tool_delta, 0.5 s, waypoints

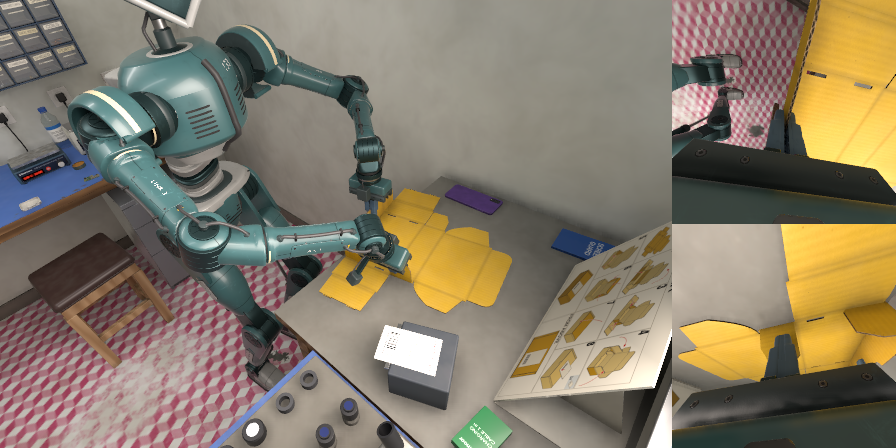R 56 678 610, 26 90 35, -81 0 58, 0. L 19 688 831, -1 100 -3, 82 -1 -57, 3. Base. Camera 729, -8 65 76, 99 12 0

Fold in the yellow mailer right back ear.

R478499545499535500500 L500500504501502501499 B500500500
